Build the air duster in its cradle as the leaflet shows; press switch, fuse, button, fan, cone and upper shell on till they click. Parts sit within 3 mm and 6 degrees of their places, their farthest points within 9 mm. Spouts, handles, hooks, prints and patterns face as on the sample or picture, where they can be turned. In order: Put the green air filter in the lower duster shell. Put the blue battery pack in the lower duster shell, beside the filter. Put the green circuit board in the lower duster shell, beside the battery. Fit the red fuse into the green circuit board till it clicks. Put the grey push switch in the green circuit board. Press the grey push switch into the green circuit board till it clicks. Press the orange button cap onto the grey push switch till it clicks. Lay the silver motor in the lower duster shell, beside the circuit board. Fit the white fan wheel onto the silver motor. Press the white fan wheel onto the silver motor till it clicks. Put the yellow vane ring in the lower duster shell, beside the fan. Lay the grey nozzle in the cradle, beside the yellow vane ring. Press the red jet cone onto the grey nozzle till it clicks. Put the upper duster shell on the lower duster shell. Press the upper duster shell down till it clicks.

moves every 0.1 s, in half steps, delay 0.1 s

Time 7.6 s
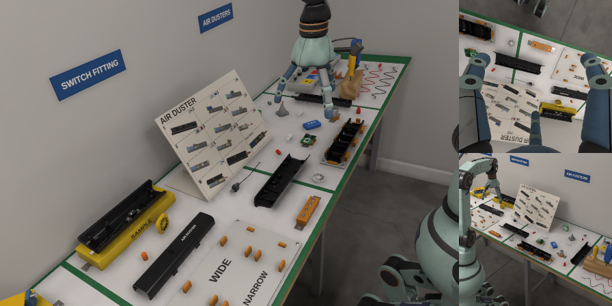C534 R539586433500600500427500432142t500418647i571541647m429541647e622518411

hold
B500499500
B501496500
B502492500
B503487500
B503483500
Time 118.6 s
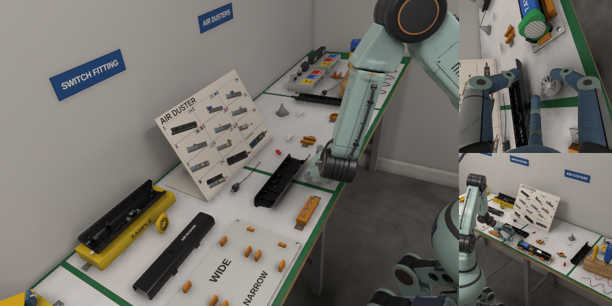C534 R551660461503561579497579439053t500466647i530517647m470518647e579541418

R498512498
R500512498
R500512500
R500510500
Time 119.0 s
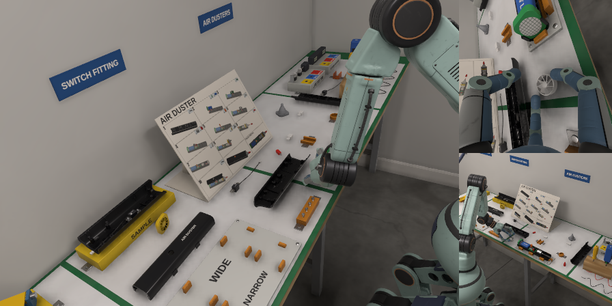C534 R551662460503561579497579439053t500466647i530517647m470518647e577543418

R500512500
R500512500
R500512500
R500510500
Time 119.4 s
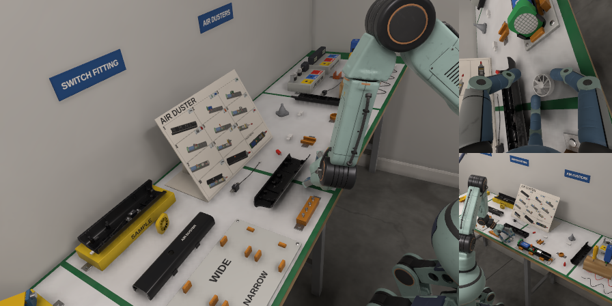C534 R551665460503561579497579439053t500466647i530517647m470518647e575545418

R500510500
R500498500
R500496502
hold
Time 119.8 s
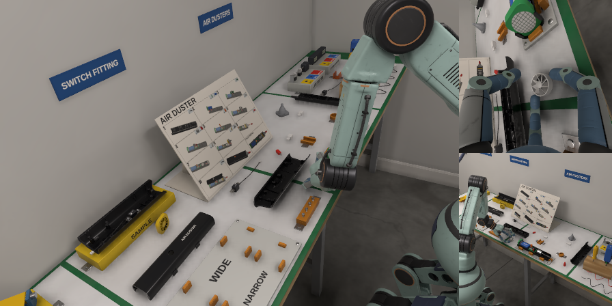C534 R551666460502561579497579439052t500466647i530517646m471517646e575545418

hold
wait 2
Rt500505501i497498501m503498501
Rt500505502
Ri497498501m503498501
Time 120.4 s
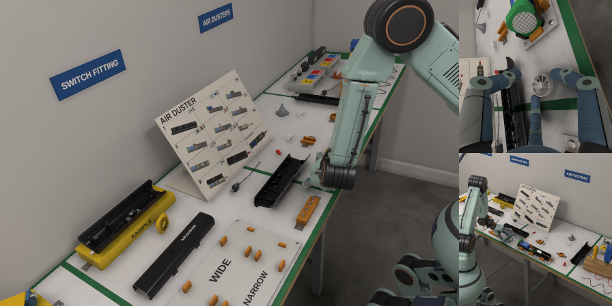C534 R551666460503561579497579439050t500468647i529517647m471517647e575545418

Rt500505502i496498501m504498501
Rt500505501i495497500m504497500
Rt500505501i495497500m505497500
Rt500507500i494497499m505497500
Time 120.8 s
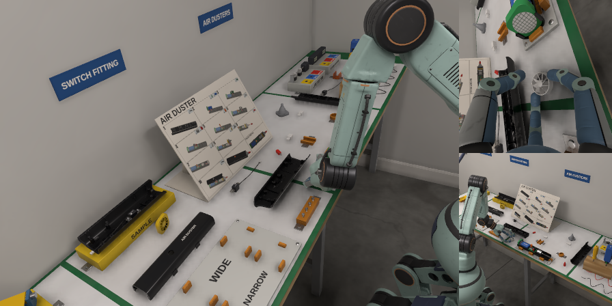C534 R551666460503561579497579439041t500474649i526514648m474514648e575545418

Rt500508499i494498499m506498499
Rt500509499
Rt500509498m506499499
Rt500509498
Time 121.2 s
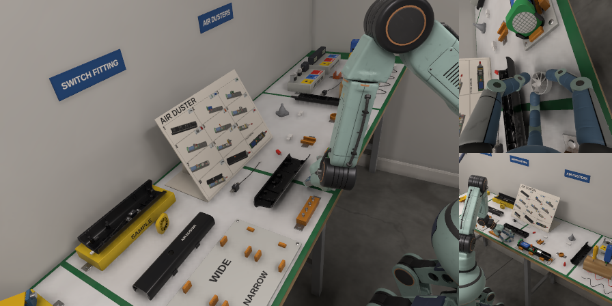C534 R551666460503561579497579439034t500482649i525513648m475513649e575545418

Rt500509497
R500496500498500500500
R500470502
R502440506498500502500
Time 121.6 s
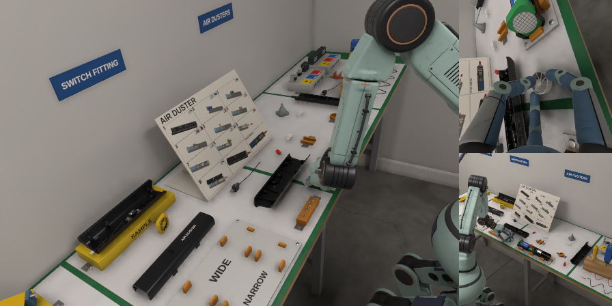C534 R551665460502561579497579439027t500492646i525513648m475513649e575545418

R510416523490502505500
R521408546479504511500
R533422575467508516500
R541446593459510519500
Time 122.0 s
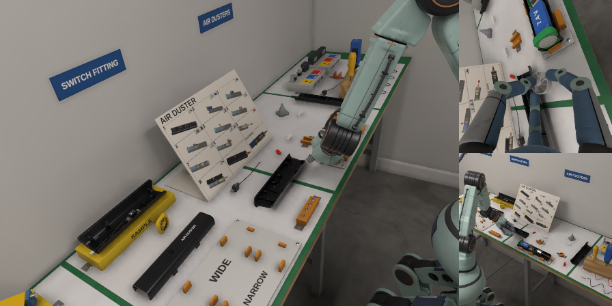C534 R553650465501567574493574433026t500493646i525513648m475513649e594531421

R541472597456510521500
R537490593459510519500
R536496585461510515500
R537496575465510514500
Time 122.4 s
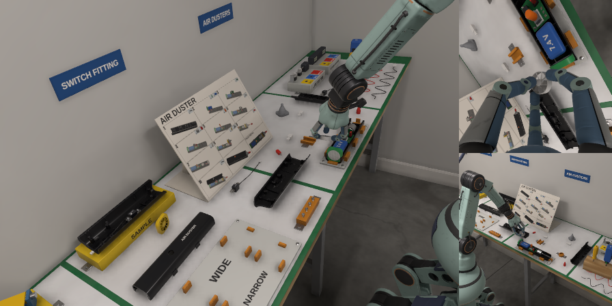C534 R563643487493589546476543413026t500493646i525513648m475513649e615523425

R537498569469510512500
R541500569467510512500
R551500576459512511500
R562500585453514513500
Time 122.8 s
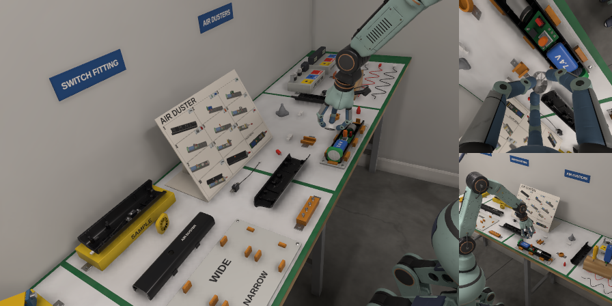C534 R572642502487597523466517407026t500493646i525513648m475513649e617525432

R572502587449514514500
R580502586445516514500
R586504584445516512500
R586512580447514508500
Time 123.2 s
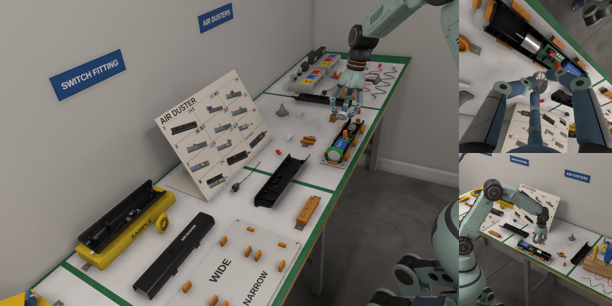C534 R588642519477596486456477413026t500493646i525513648m475513649e618534453

R573544565456512505500
R555574548466508502500
R528582524480504501500
R508572507
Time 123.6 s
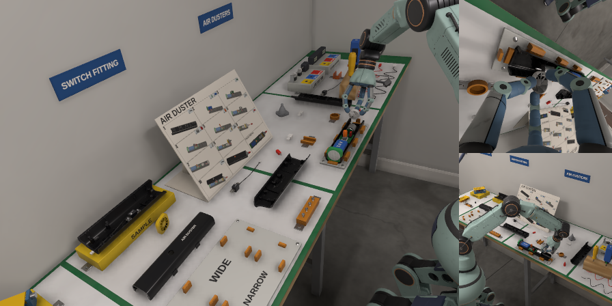C534 R601650531472588462452453426026t500493646i525513648m475513649e624555478

R500542498
R498514498
hold
hold
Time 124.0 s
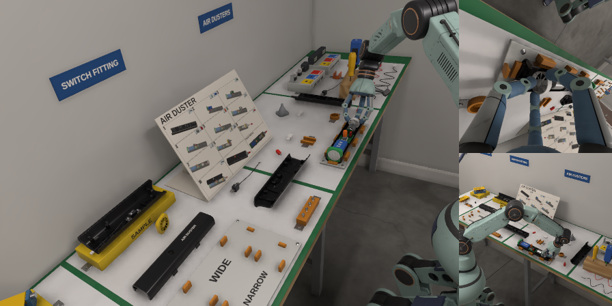C534 R602660532471587459452450428026t500493646i525513648m475513649e624562483

R500504500496498502500
R500506500494498504500
R498504496494498502500
R495504492t500501500
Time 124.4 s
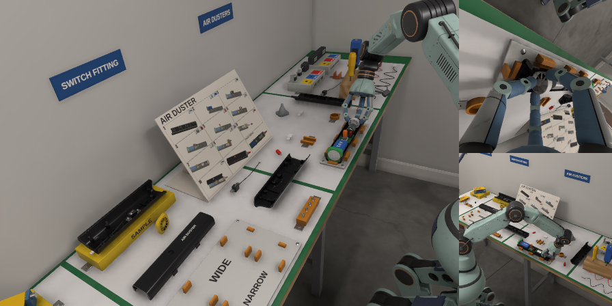C534 R602660532470585457453448429026t500493646i525513649m475513649e625564484

R493504489500500500500
R495504490
R497504492498500502500
hold
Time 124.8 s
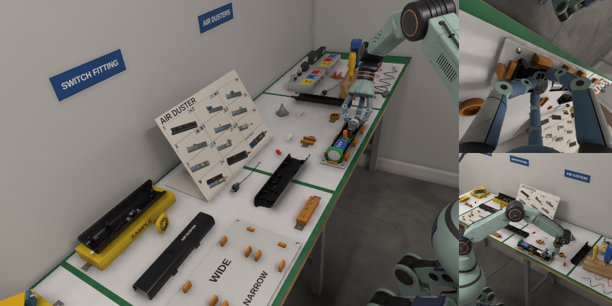C534 R601660530470585456454447429025t500494646i525513648m476513649e624563483

hold
R500500500
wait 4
R498502500498500502500
R498502498
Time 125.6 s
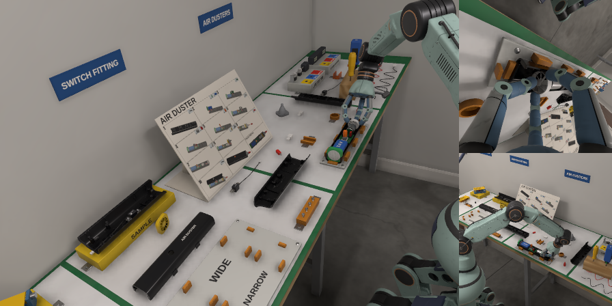C534 R601660530470584455454446430025t500494646i524513648m475513649e624563484

R498504498496500504500
R496504496494500506500
R498504498494500504500
R498504498494500504500
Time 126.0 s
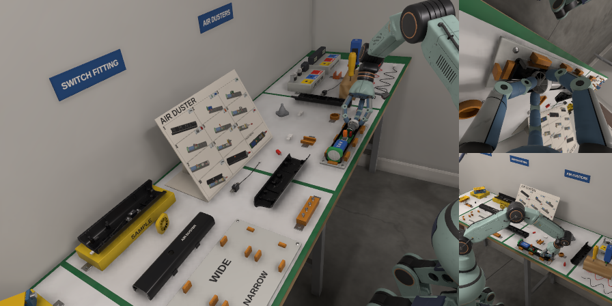C534 R601661529468582453455443431025t500494646i525513648m476513649e625565485

hold
hold
Ri497499499m503499499
R500500500
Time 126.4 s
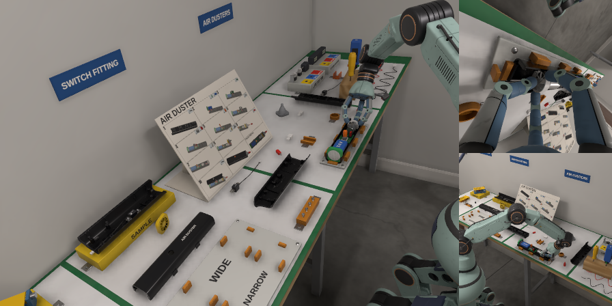C534 R600661529466580450456440433023t500494646i523512648m477513649e625567486

hold
Ri498500500
R500500498
hold
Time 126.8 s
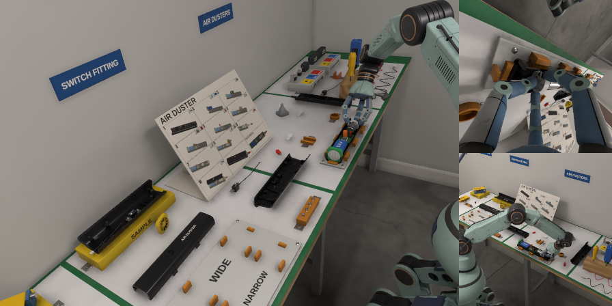C534 R601661529466580450456440433023t500494646i523512648m477513648e625567486

hold
Rt500495501i503502500m497502500
Rt500496500i504503500m495503500
Rt500496499i504502499m496502499
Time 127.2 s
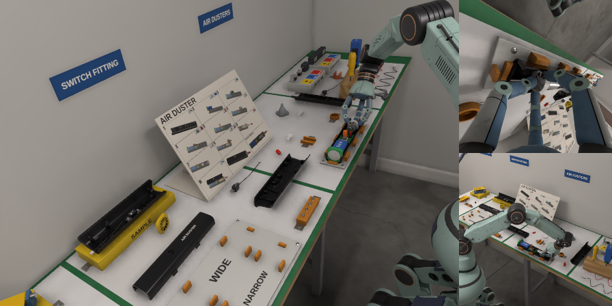C534 R601661529466580450456440433024t500493646i523512648m477513648e625567486

Rt500496499i505502500m495503500
Rt500495500i504503500m496503500
Rt500493501i504503500m496503500
Rt500492501i504503499m496502499
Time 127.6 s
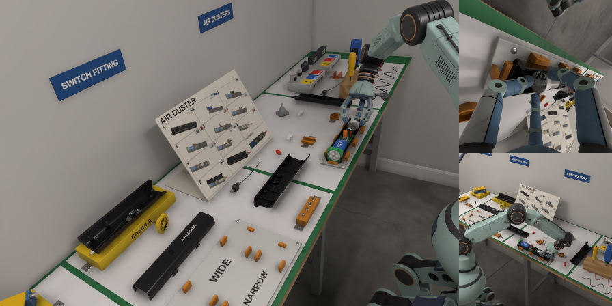C534 R601661529466580450456440433035t500487645i528515648m472516648e625567486

hold
Rm498501499
hold
Ri501501500
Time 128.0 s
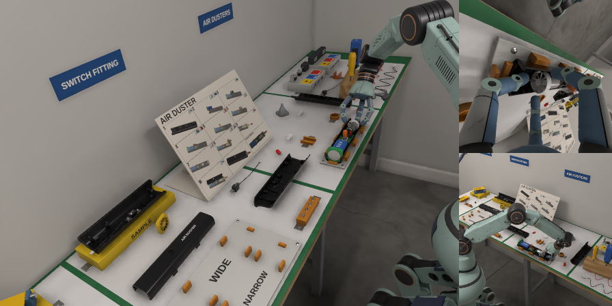C534 R601661529466580450456440433047t500480646i532518647m468519647e625567486

hold
Rt500486501i498499500m502499500
R498496498t500484501i499500500m501499500
R496494494t500487500
R495492492
R494492494498500500500t500497500
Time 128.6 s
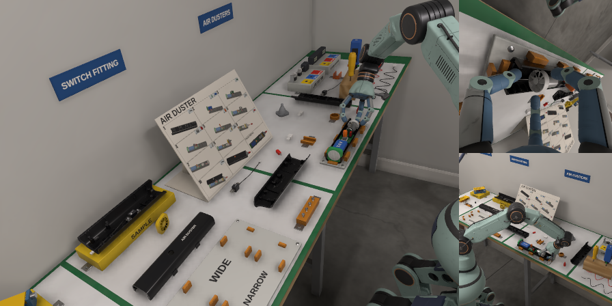C534 R600660528466580450456440433055t500465647i531518647m469518647e625566485

R494492494
R495492492
R495490492
R497490492
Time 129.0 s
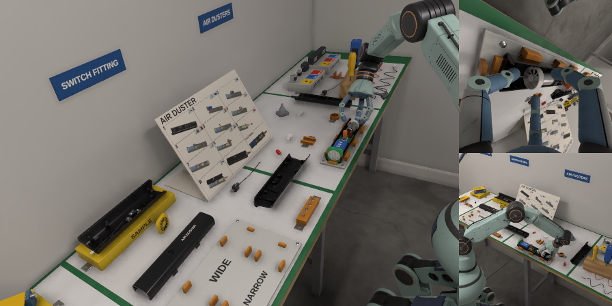C534 R599658527466580450456439433056t500464647i531518647m469518647e624564484

R496492494
R494492494498500500500
R495492492
R495492492
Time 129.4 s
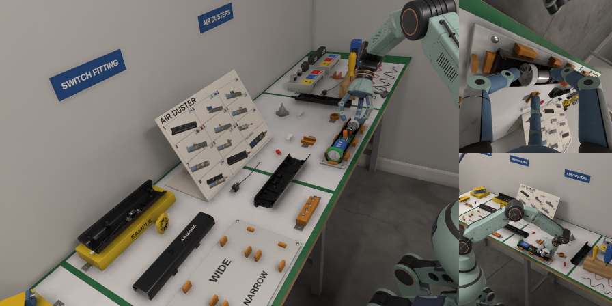C534 R598656525466579449456439434056t500464647i531518647m469518647e624562483

R493498487
R489502483
R487506481
R487506481
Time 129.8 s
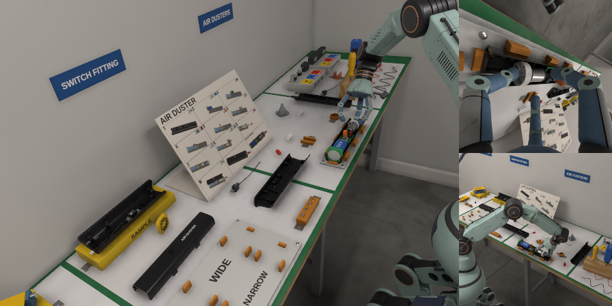C534 R596656522466579449456439434057t500463647i531518647m469518647e623560481

R484510477t500503500
R482512473t500506500
R484512475t500508500
Rt500511500
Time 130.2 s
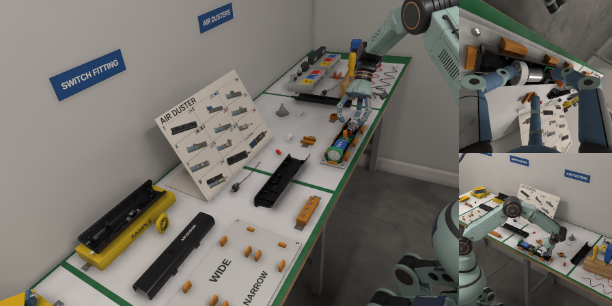C534 R595656521467581452455441432061t500456647i531518647m469518647e622557479

Rt500513500
Rt500515500
Rt500516499
Rt500518499
Rt500519498
Rt500513499i506503500m494504500
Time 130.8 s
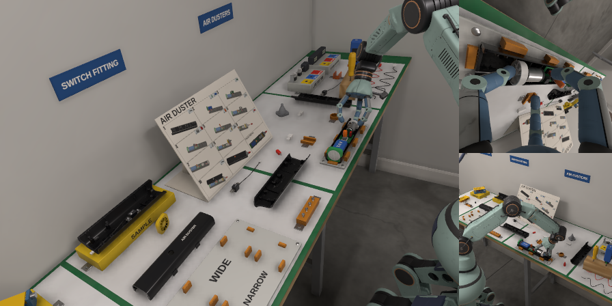C534 R595656521468582452455443432061t500457647i531518647m469518647e622556478

R489512483
R491512485
R493512489
R494510494t500511499
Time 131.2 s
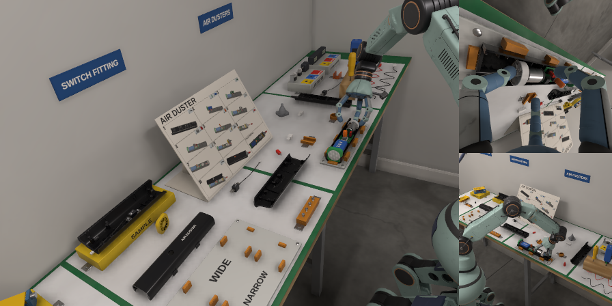C534 R595656521468581452455442432068t500458647i536521647m463521647e622557479

R496508496
R498508496
R500506498t500507499
R500504502t500505499
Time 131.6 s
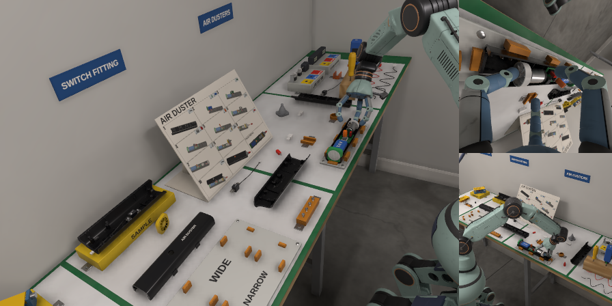C534 R596656522467581451456441433066t500462647i537521647m463521647e622559480

R504498506t500503499
R507484511t500501500
R511458515t500499500
R511442517t500494501
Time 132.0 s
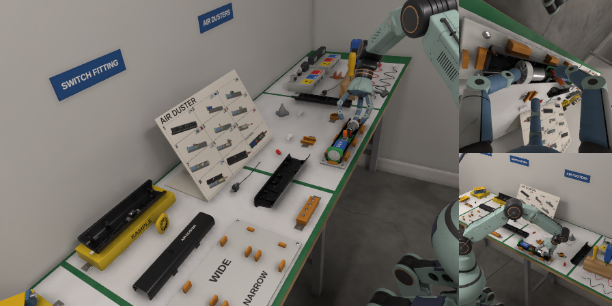C534 R597654524466579449456439434064t500465646i537521647m463521647e623560481

R507458511t500493501
R502486504
Rt500496500
hold
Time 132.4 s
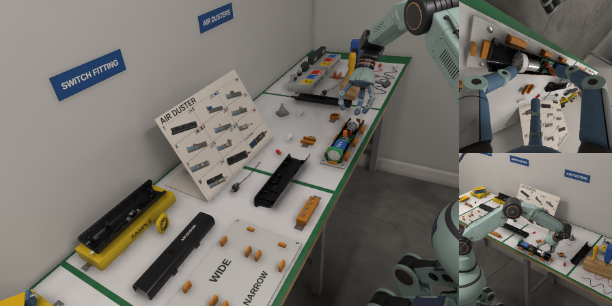C534 R598647526466579449456439434069t500458647i537521647m463521647e624558480

R500494498i501501500
R498466496
R489440489500504496500
R462432465501508490500
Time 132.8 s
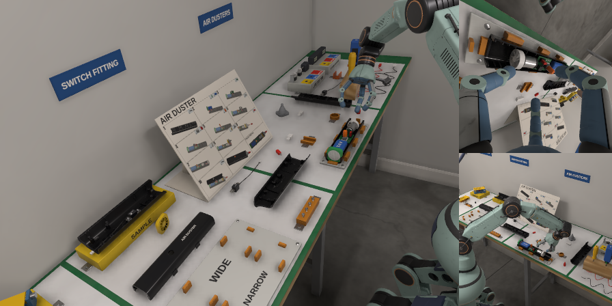C534 R598644525466579449456439434070t500457647i537522647m463521647e624557479

R438442439499514482500
R420464420500518476500
R414488414502520476500
R412498413502520476500
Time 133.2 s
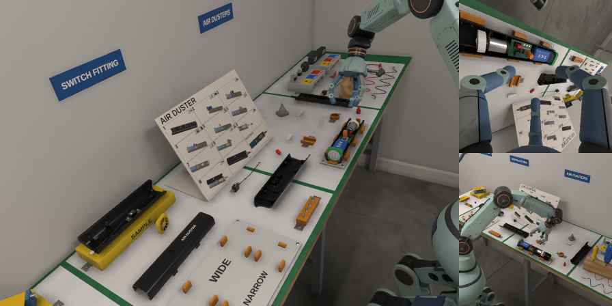C534 R586632514471583453443445439070t500457647i537522647m463521647e619544466

R412498413502522476500
R412498413504522476500
R412500413504522476500
R410500413504524476500
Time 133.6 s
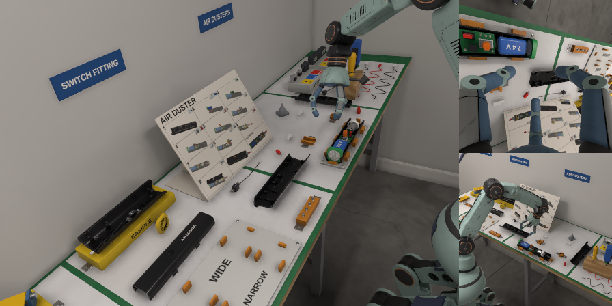C534 R565632493481589459423461450070t500457647i537522647m463521647e612536452

R410498413506524478500
R410498411506524478500
R412500411506524478500
R410500413506526478500
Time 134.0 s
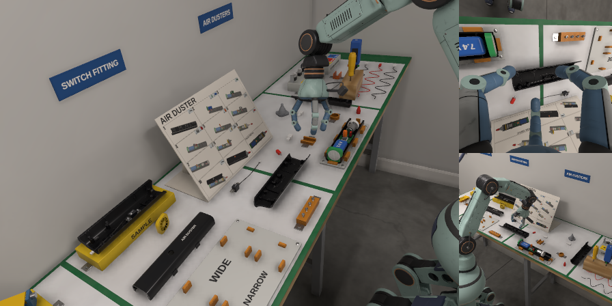C534 R548632476489593465411475462070t500457647i537522647m463521647e606533442

R412500413507526480500
R412500413507524480500
R412498413507524480500
R412500413509526481500
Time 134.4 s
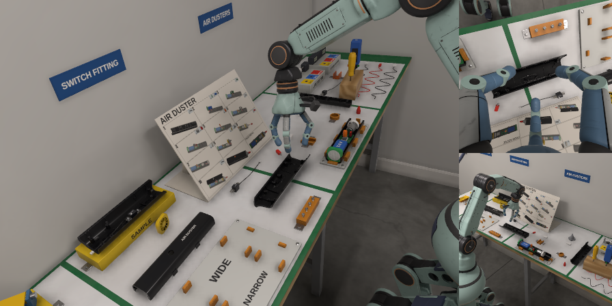C534 R529632458498596471403492478070t500457647i537522647m463521647e596534436

R410500413509526483500
R410500411509526483500
R410500411511526483500
R412500411511526483500
